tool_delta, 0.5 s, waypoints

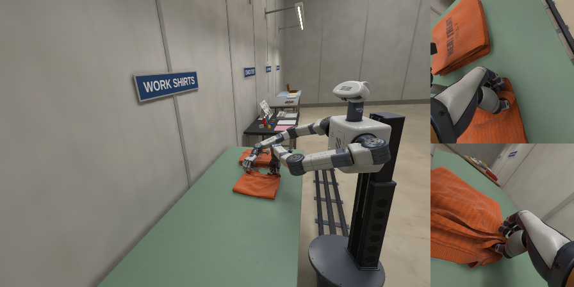R 192 753 1403, -28 90 -34, -58 -44 -69, 29, tips 15 25 124, 21 69 125, 4 69 125, -13 68 122, -28 71 109. L 389 754 1315, -4 94 -34, -10 -34 -93, 29, tips 15 -25 125, 21 -69 126, 4 -69 125, -13 -69 122, -28 -71 109. Base. Camera 795, -4 33 94, 99 11 0

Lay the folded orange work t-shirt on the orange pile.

R499495497500500500501t500499500i500499500m500499500r500500500l500500500 L501496498501500499499t500500500i500500500m500500500r500501500l500500500 B500500500
